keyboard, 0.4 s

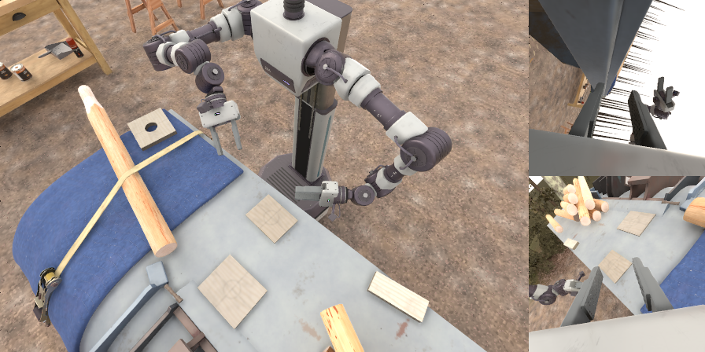R -140 665 492, 24 51 -82, -96 22 -15, 50. L 59 869 453, -100 0 8, 0 -100 0, 40. Camera 875, -5 85 52, 100 6 0

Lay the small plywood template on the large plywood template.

R> d47 f73 s65 i3 e1 j4 L> a7 f1
